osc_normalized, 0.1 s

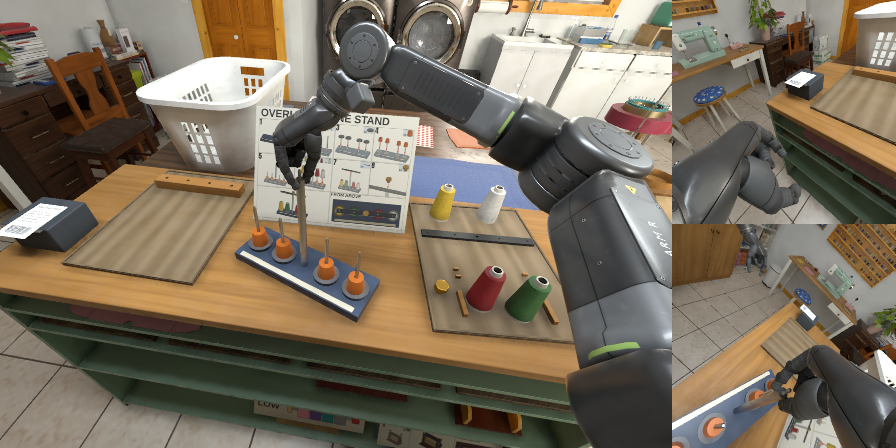R 548 -144 1054, 0 0 -100, 34 94 0, 0, tips 5 37 125, 25 53 125, 7 44 72, -10 41 64, -22 40 58. L 469 391 932, 24 -40 -88, -87 -50 0, 26, tips 15 -19 124, 15 -75 126, 7 -43 74, -10 -41 66, -21 -39 60. Base. Head -22 36. Camera 118 -32 1337, 69 -30 -66, -37 -93 3

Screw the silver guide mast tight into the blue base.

[0.000, 0.000, 0.000, 0.000, 0.000, 0.000, 1.00, 0.000, 0.000, 0.000, -0.011, 0.007, -0.001, 0.000, 0.000, 0.000, 0.000, 0.000, 0.000, 0.000, 0.000, 0.000, 0.000, 0.000, 0.000, 0.000, 0.000, 0.000, 0.45, 0.000, 0.000, 0.000, 0.000, 0.000, 0.000, 0.000, 0.000, 0.000, 0.000, 0.000, 0.000, 0.000, 0.000, 0.000, 0.000, 0.000, 0.000, 0.000, 0.000]
